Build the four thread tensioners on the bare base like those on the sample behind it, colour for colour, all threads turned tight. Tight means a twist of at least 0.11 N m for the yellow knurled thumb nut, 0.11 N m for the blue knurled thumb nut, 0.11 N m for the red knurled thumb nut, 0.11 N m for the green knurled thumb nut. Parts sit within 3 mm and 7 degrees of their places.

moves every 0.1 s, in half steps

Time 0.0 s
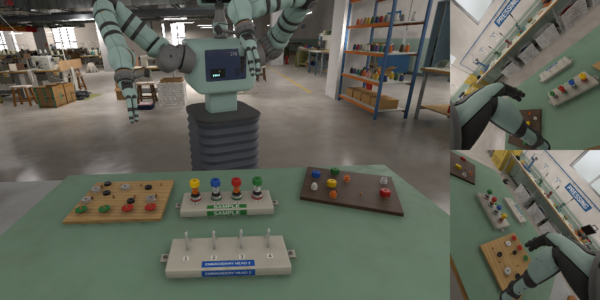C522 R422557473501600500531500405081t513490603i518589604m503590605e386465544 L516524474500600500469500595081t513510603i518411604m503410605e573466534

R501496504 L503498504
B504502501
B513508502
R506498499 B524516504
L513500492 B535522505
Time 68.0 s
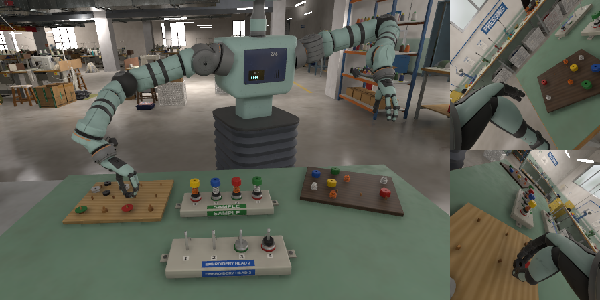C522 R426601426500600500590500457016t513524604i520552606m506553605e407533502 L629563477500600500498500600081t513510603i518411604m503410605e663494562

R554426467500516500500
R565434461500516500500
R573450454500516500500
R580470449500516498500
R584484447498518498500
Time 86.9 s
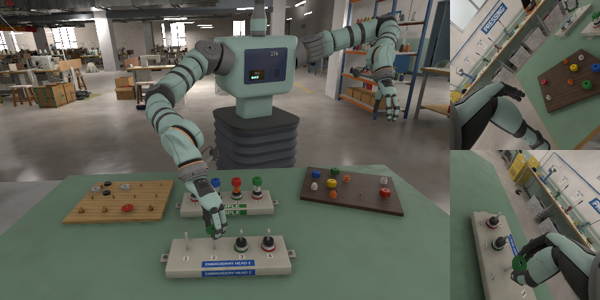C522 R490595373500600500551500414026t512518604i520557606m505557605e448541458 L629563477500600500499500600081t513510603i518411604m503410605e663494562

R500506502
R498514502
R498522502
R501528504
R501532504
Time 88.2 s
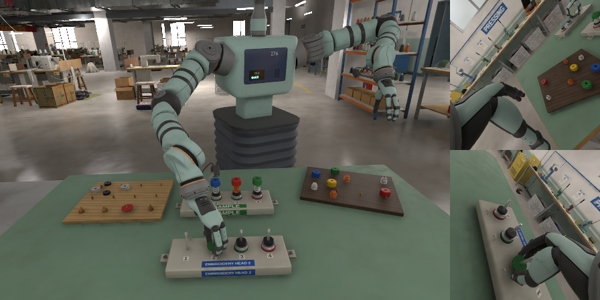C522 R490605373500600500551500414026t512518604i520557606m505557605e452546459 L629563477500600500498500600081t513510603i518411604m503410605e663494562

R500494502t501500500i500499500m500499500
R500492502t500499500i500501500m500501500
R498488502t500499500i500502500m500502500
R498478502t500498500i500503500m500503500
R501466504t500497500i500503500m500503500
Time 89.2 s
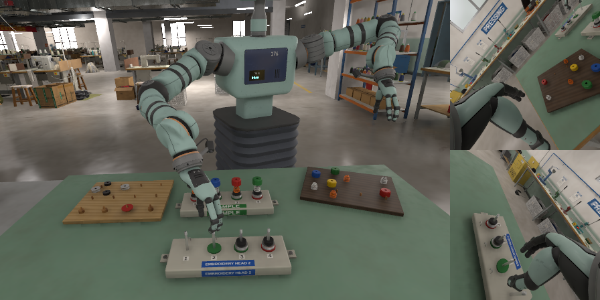C522 R486588375500600500552500414047t513509605i520569606m506569605e441537461 L629563477500600500499500600081t513510603i518411604m503410605e663494562

R419478561500494500500
R414494566
R412498566502496500500
R414498564502496500500
R414498564500496500500
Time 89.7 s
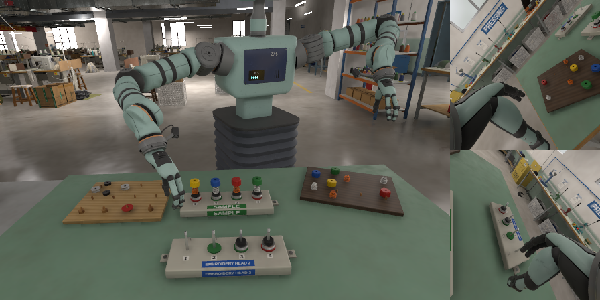C522 R463586392500600500555500417047t513509605i520569606m505569605e420529477 L629563477500600500498500600081t513510603i518411604m503410605e663494562

R414496566500494500500
R414496568
R412498568502496500500
R412498566502496500500
R412498564502496500500
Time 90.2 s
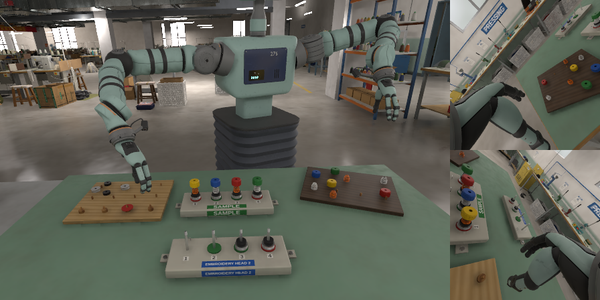C522 R439586410500600500558500419047t513509605i520569606m505569605e408515494 L629563477500600500499500600081t513510603i518411604m503410605e663494562

R416498564502496500500
R418498565500496500500e478494561
R416498566500496500500e475520572
R410500566500496502500
R412508566500496502500e483546569
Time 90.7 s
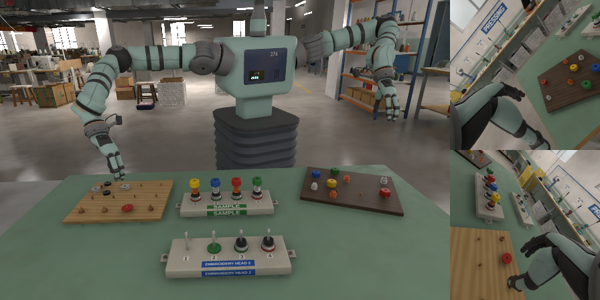C522 R416586427500600499562499421047t513509605i520569606m505569605e402514511 L629563477500600500499500600081t513510603i518411604m503410605e663494562

R416522564502496500500
R419536561502496500500
R427550556
R436556551500496502500
R451550541
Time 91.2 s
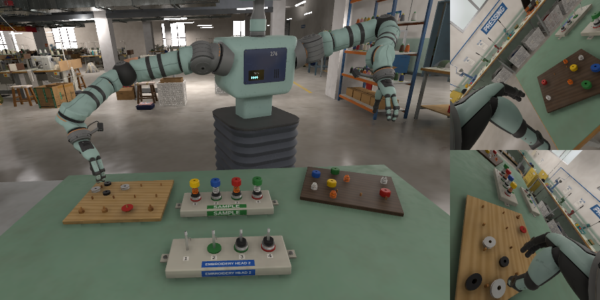C522 R394597443500600499565499424047t513509605i520569606m505569605e401529523 L629563477500600500499500600081t513510603i518411604m503410605e663494562

R465538529
R484518514
R497502504
hold
hold
hold
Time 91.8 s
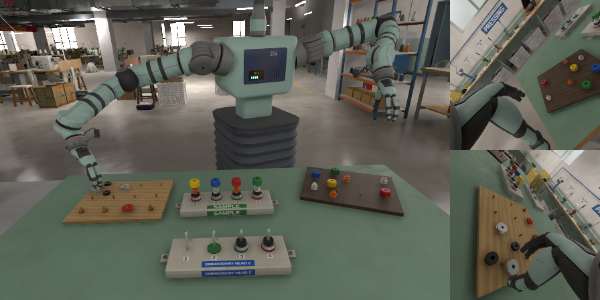C522 R390603446500600500565500424047t513509605i520569606m505569605e402534523 L629563477500600500498500600081t513510603i518411604m503410605e663494562

hold
R502496502
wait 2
R502506502t500504500i500497500m500497500
R504518501500498500500t500506500i500495500m500495500
R502520500m500495500
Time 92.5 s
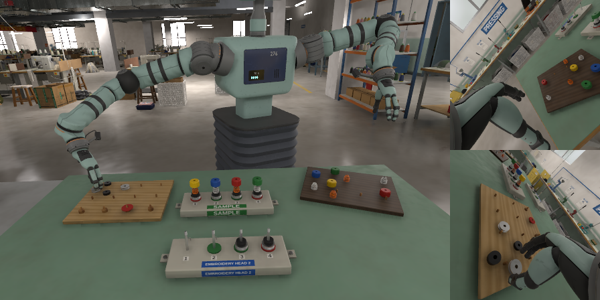C522 R390606446500600500566500424040t513513605i520566606m505565605e403535523 L629563477500600500499500600081t513510603i518411604m503410605e663494562

R500518500t500505500i500494500m500495500
R500512502t500504500i500493500m500495500
Rt500504500i500493500m500495500
Rt500504500i500493500m500495500
Rt500504500i500493500m500495500
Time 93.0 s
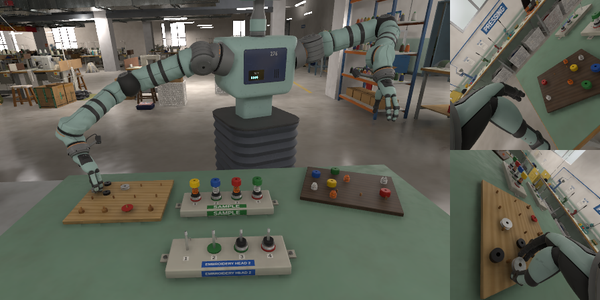C522 R390608446500600500566500425026t513519605i520556606m505558605e403538522 L629563477500600500498500600081t513510603i518411604m503410605e663494562

Rt500505500i500493500m500495500
Rt500500499i500498499m500495500
Rt500503499i499496498m500499499
Rt501509498i499495498m500498498
Rt501514497i499494498m500497498
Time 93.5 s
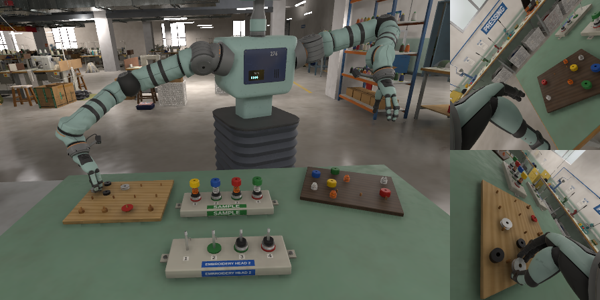C522 R390608446500600500566500425022t513519604i520553605m505555605e403538522 L629563477500600500499500600081t513510603i518411604m503410605e663494562

Rt501515497i499493499m500496499
Rt501513497i499493498m500495499
R502492502
R500486502
R500476502i498493498
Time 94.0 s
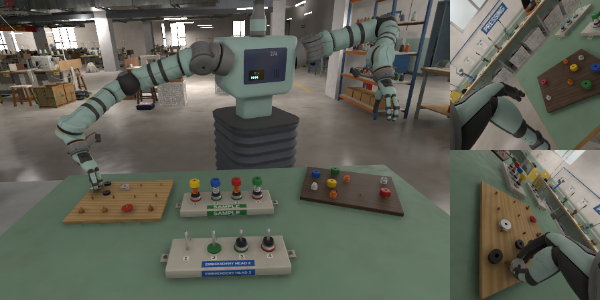C522 R390607446500600500566500424015t513524604i521551605m506553605e403537522 L629563477500600500498500600081t513510603i518411604m503410605e663494562

R504466499t501510498i498493499m499496499e492472503
R521444487500502500500
R541426474500504500500t502511497i499493498m500495498e491456505
R556426464500504500500e494462497
R565436455500504500500
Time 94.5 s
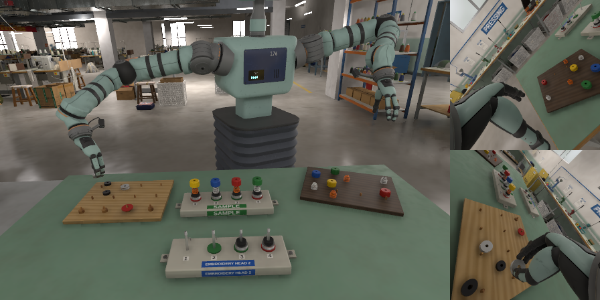C522 R399591439499600500564501423015t512524604i520549605m505552604e401527523 L629563477500600500498500600081t513510603i518411604m503410605e663494562

R574454448500504498500
R581472443500504498500
R585486440
R585492440498504500500e512474438
R585496440498504500500
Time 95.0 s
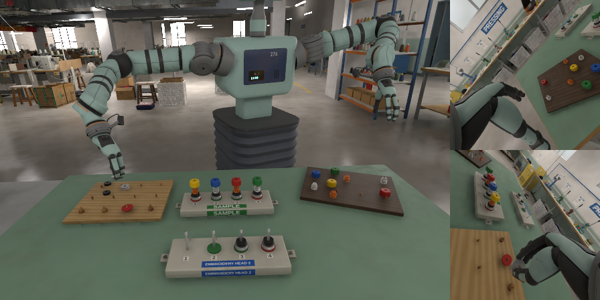C522 R422586423499600500561501420015t512524604i520549605m506552604e403518510 L629563477500600500498500600081t513510603i518411604m503410605e663495562

R585496440500504498500
R583492441498504498500
R583494443498504500500
R583496443498504500500
R585496440498504500500
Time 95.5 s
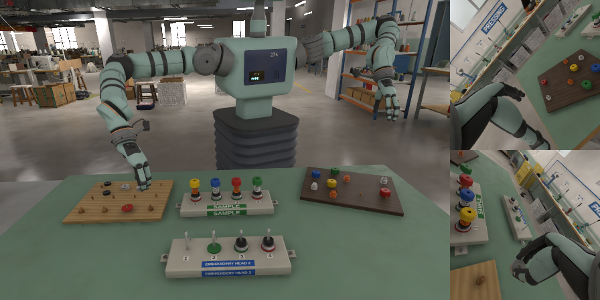C522 R445586406500600500557500418015t512524604i520549605m506552604e409520492 L629563477500600500499500600081t513510603i518411604m503410605e663495562

R585496438500504500500
R585496438500504500500
R585496440498504498500
R585496442498504498500
R585496442498504500500
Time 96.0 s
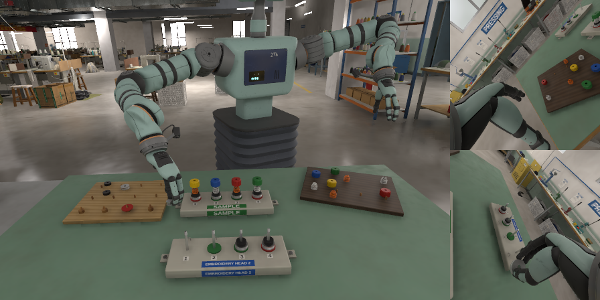C522 R469586389500600501554500416015t512524604i520549605m506552604e422532475 L629563477500600500498500600081t513510603i518411604m503410605e663495562

R585498442498504500500
R583506443498504500500
R579514445498504500500
R563518457
R543518472500502500500
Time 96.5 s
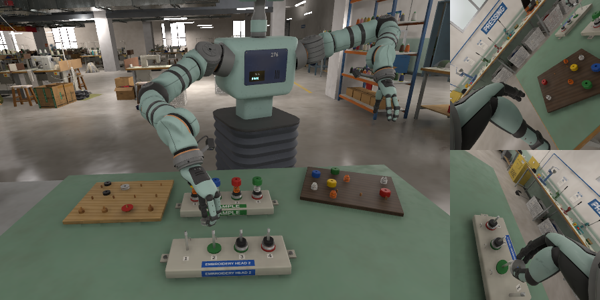C522 R489589374500600500552500414015t512524604i520549605m506552604e443539460 L629563477500600500499500600081t513510603i518411604m503410605e663495562

R521510489
hold
hold
R498498502498500500500
hold
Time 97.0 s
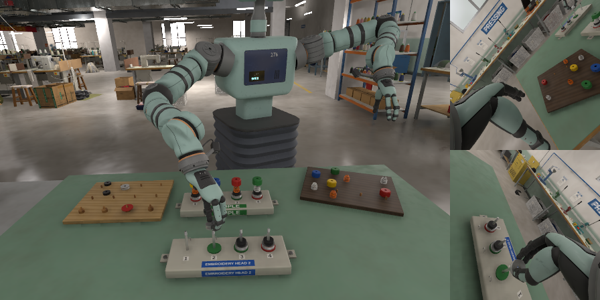C522 R490590373500600500551500414015t512524604i520549605m506552604e447540458 L629563477500600500498500600081t513510603i518411604m503410605e663495562

hold
hold
hold
R496496503
hold
hold
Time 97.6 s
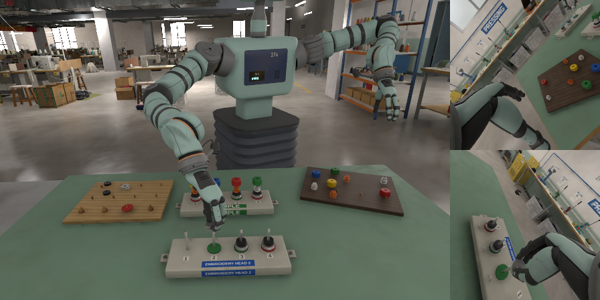C522 R490591373500600500551500414015t512524604i520549605m506552604e446541458 L629563477500600500499500600081t513510603i518411604m503410605e663495562

hold
R502496500507500505500
R502496498513500508500
R504496497515500510500
R504496497516502512500
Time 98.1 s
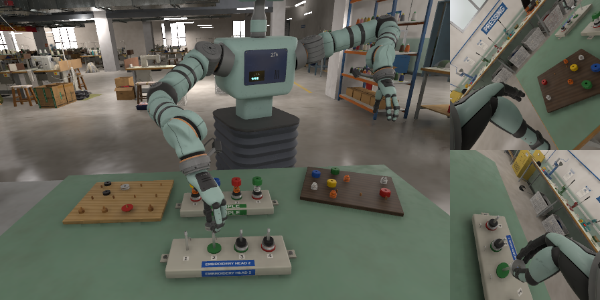C522 R490591372495600508551510415015t512524604i520549605m506552604e452539455 L629563477500600500498500600081t513510603i518411604m503410605e663495562

R504496497516502512500
R504496497515500510500
hold
R500496502502500502500
hold
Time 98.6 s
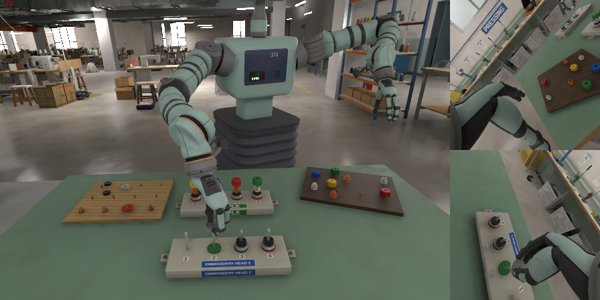C522 R491591372488598518550522416015t512524604i520549605m506552604e461536452 L629563477500600500499500600081t513510603i518411604m503410605e663495562

hold
R501502504
R503506504
R502506502
R500506502
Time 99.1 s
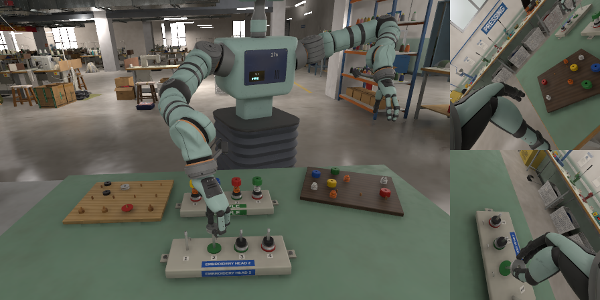C522 R491592372488598518550522416015t512524604i520549605m506552604e461537452 L629563477500600500498500600081t513510603i518411604m503410605e663495562

R498504502
R499506504
R499514504
R498522502
R500530502
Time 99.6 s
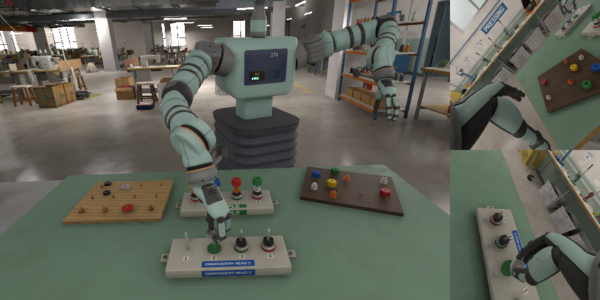C522 R491596372488598518550522416015t512523604i520549605m506552604e463538452 L629563477500600500498500600081t513510603i518411604m503410605e663495562

R500534502e532506500
R498530502
R499520504
R499512504
hold
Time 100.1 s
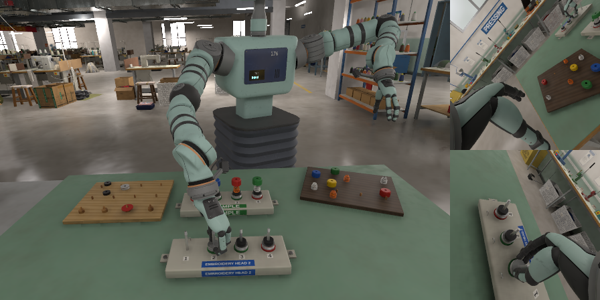C522 R491604372488598518550522416015t512523604i520549605m506552604e468540452 L629563477500600500498500600081t513510603i518411604m503410605e663494562

hold
hold
hold
Rt502510498i499496499m500498500
R501494504t501501499i500505500m500505500
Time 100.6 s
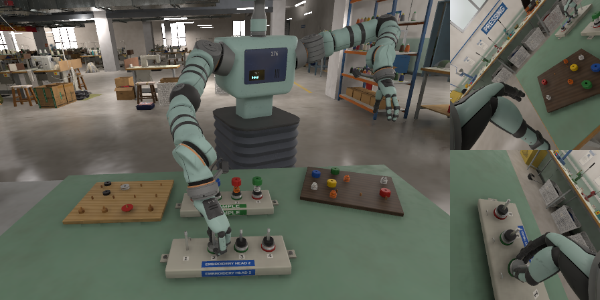C522 R491604372488598518550522416015t512523604i520549605m506552605e468540452 L629563477500600500498500600081t513510603i518411604m503410605e663494562

R501490504t501491500i501515500m500513501
R498486502t501488501i501516500m500515501
R498480502t500489501i500513500
R501472504
R501462504i499503500
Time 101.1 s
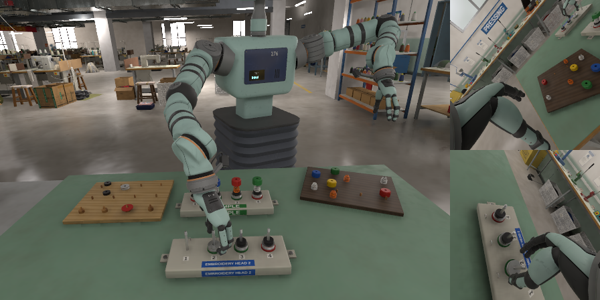C522 R491599372488598518550522416043t513512605i521567605m506568606e466539452 L629563477500600500499500600081t513510603i518411604m503410605e663494562

R495454505
R480440517498498498500
R462430531495496495500
R438452551493496493500
R418480565493496495500
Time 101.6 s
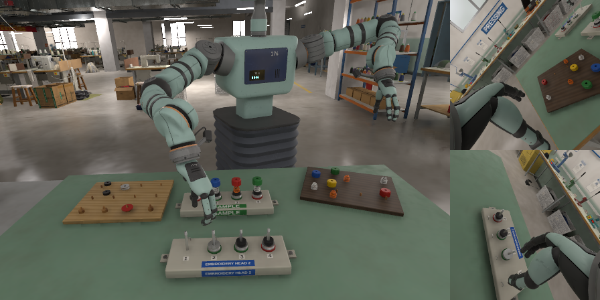C522 R481586379490599513552516416044t512511605i520568605m506568606e446536458 L629563477500600500499500600081t513510603i518411604m503410605e663494562

R412492570495496495500
R412496570495494493500
R414498568495494493500
R412498568493496495500
R412498570493496495500e431456574
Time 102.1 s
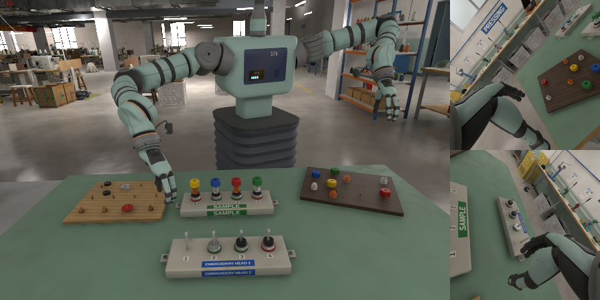C522 R457586398495600506556508418044t512511605i520568605m506568606e419530478 L629563477500600500499500600081t513510603i518411604m503410605e663494562

R412496570495496493500e441448574
R412496570495496495500e453444569
R412498570493496495500
R414498568495494495500
R416496568497494496500
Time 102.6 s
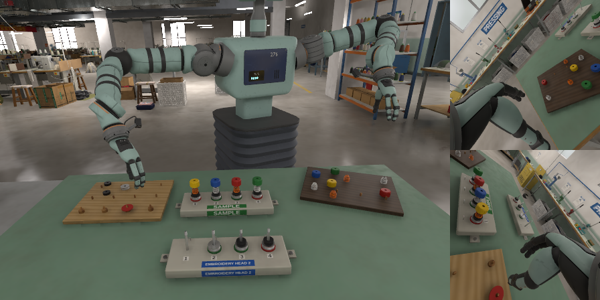C522 R434586416500600501560501420044t512511605i520568605m506568606e407515498 L629563477500600500499500600081t513510603i518411604m503410605e663495562

R416502568498496498500
R414508568500496500500
R414520566500496500500
R418534563500496500500
R423548559500496502500
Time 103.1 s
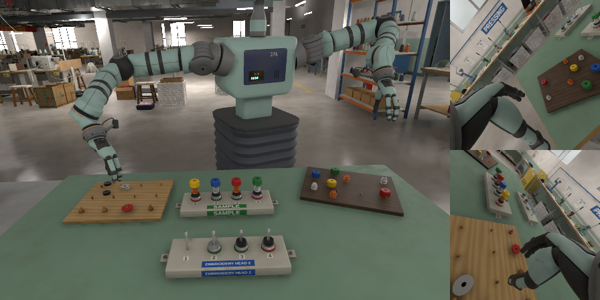C522 R413591432501600499563499423044t512511605i520568605m506568606e401521516 L629563477500600500498500600081t513510603i518411604m503410605e663495562

R432556553502496502500
R449550541
R467538529500498500500
R484520516
hold
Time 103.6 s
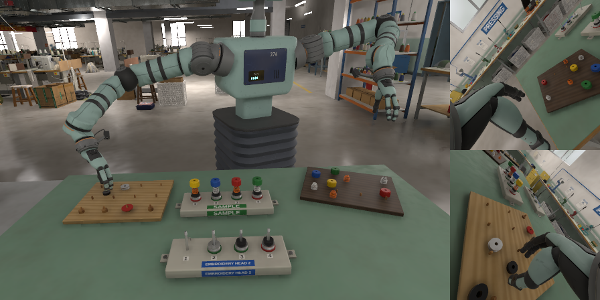C522 R401603441501600500565499424044t512511605i520568605m506568606e402532522 L629563477500600500499500600081t513510603i518411604m503410605e663495562

hold
hold
hold
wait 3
R502506500t500506500i500495500m500494500
R502518500
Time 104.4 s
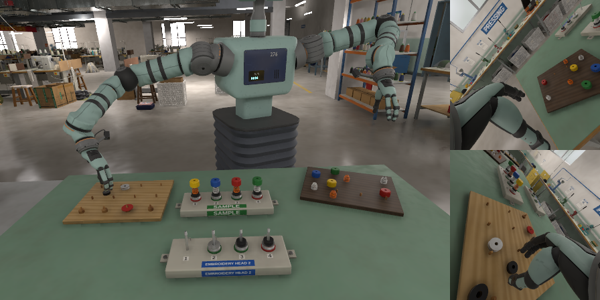C522 R401603441500600500565500424044t512511605i520568605m506568606e402533521 L629563477500600500499500600081t513510603i518411604m503410605e663495562

R502522502i500495500m500494500
R500518502t500505500i500494500m500494500
R500510502t500505500i500494500m500494500e501500492
R500504502t500505500i500494500m500494500e501498496
Rt500505500i500494500m500494500
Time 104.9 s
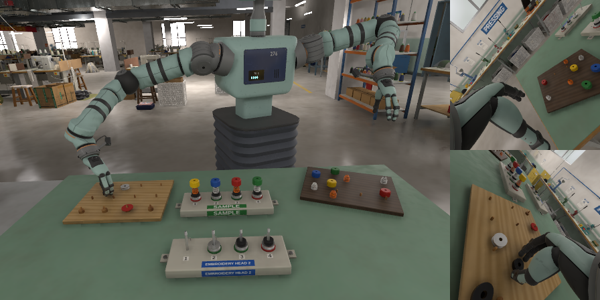C522 R401608441500600500565500424026t513520605i520558606m506557606e403536520 L629563477500600500498500600081t513510603i518411604m503410605e663494562

Rt500505500i500494500m500494500
Rt500505500i500494500m500494500
Rt500500499i500494499m500499499
Rt500505498i500498499m500497498
Rt501511497i499497499m499495498
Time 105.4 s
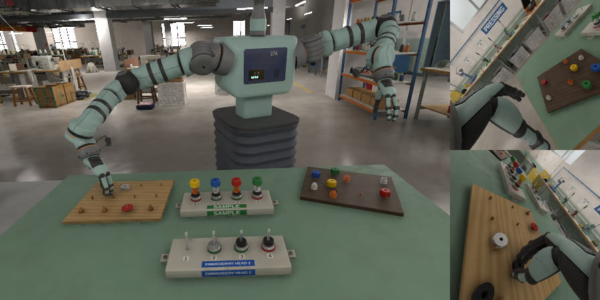C522 R401609441500600500565500424018t512521605i521551606m506552605e403536520 L629563477500600500498500600081t513510603i518411604m503410605e663494562

Rt502516496i499496498m499494498
Ri499494498
Rm500493497
R502492502
R502486502t501513496
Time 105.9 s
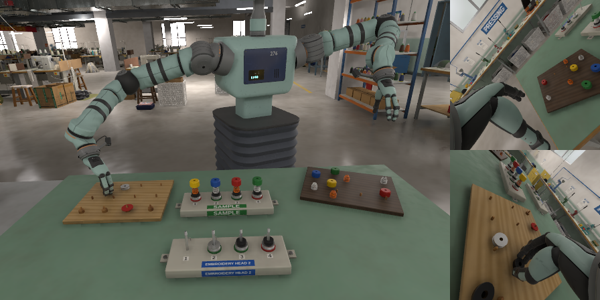C522 R401608441500600500565500424016t513524604i521552605m505552606e403536520 L629563477500600500498500600081t513510603i518411604m503410605e663494562

R500476502
R502464500
R521444487500502500500
R539426475500504500500
R554424463500504500500
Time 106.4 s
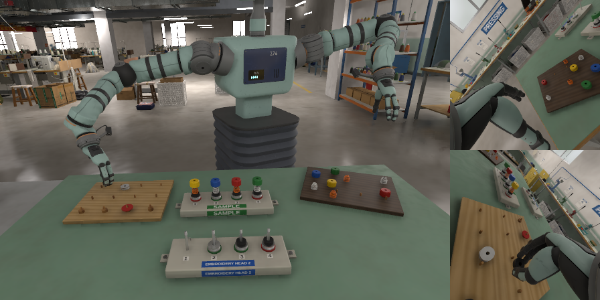C522 R405596438500600500564500423015t513524604i521552605m505552605e401527520 L629563477500600500498500600081t513510603i518411604m503410605e663494562

R564434453500504500500e498444466
R574454446500504500500e506450453
R579472443500504500500e512458442
R583486441500504498500
R585494438500504498500
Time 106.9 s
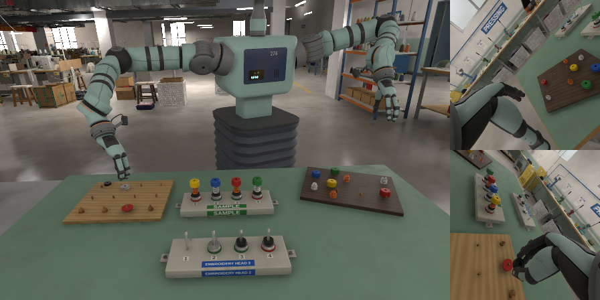C522 R425586422500600501561501421015t513524604i521552605m505552605e404514506 L629563477500600500498500600081t513510603i518411604m503410605e663494562

R583494439498504500500
R581494439498504500500
R581494439498504500500
R585496438498504500500
R585496438498504500500
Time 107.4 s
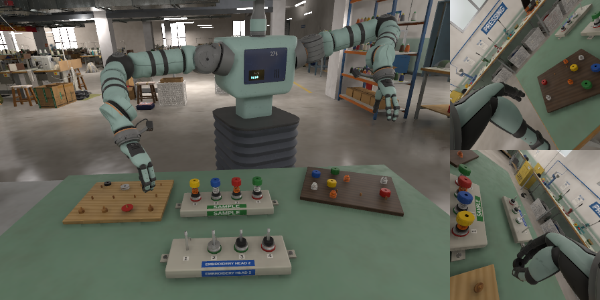C522 R448586405500600501558501418015t513524604i521552605m505552605e411521489 L629563477500600500499500600081t513510603i518411604m503410605e663494562

R585496438498506500500
R585496438
R585496438498504498500
R585498440498504498500
R583500441500504500500
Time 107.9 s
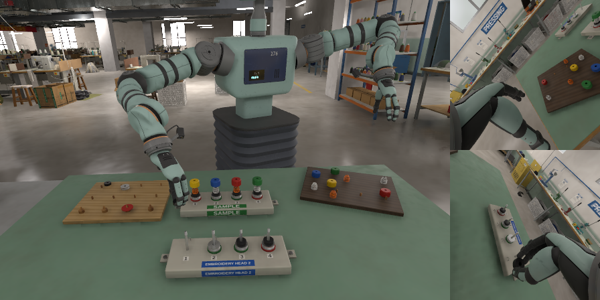C522 R471586387500600500554500416015t513524604i521552605m505552605e426533471 L629563477500600500498500600081t513510603i518411604m503410605e663494562

R581506441500506500500
R578514445
R563520457498502500500
R543520472498502500500
R521512487498502500500
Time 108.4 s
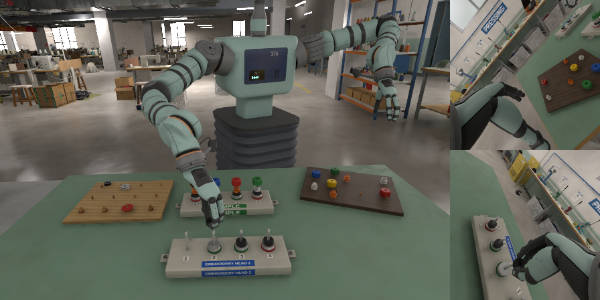C522 R490590373500600501552501414015t513524604i521552605m505552605e446539459 L629563477500600500499500600081t513510603i518411604m503410605e663494562

R504502499
Ri498493498
hold
hold
hold
R500498502
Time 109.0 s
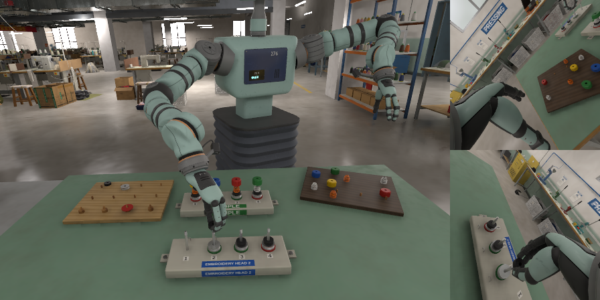C522 R490591373500600500551500414016t513524604i520552605m505552605e447539458 L629563477500600500498500600081t513510603i518411604m503410605e663494562

R498498502
hold
hold
hold
R498504502
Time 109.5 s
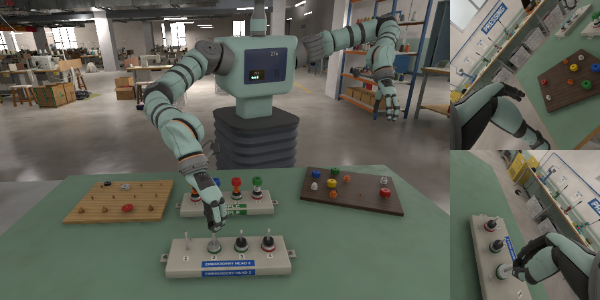C522 R490591373500600500551500414016t513524604i520552605m505552605e447540458 L629563477500600500498500600081t513510603i518411604m503410605e663494562

R498508502
R500508502
R500506502
R500504502
R498506502
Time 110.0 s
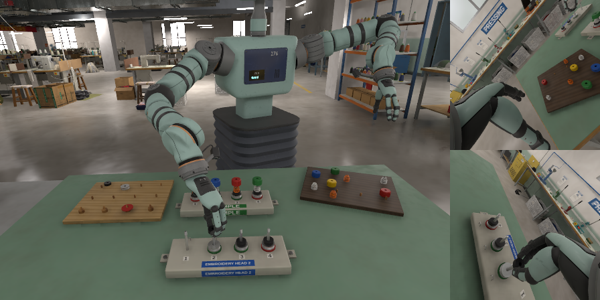C522 R490594373500600500551500414016t513524604i520552605m505552605e448541458 L629563477500600500499500600081t513510603i518411604m503410605e663494562

R498512502
R500518502
R500522502
R500526502
R498524502
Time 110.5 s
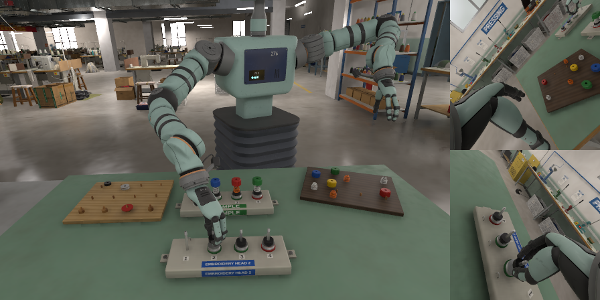C522 R490601373500600500551500414016t513524604i520552605m505552605e450544459 L629563477500600500498500600081t513510603i518411604m503410605e663494562

R498518502
R500508502t500513497m500494498
R500500502
hold
hold
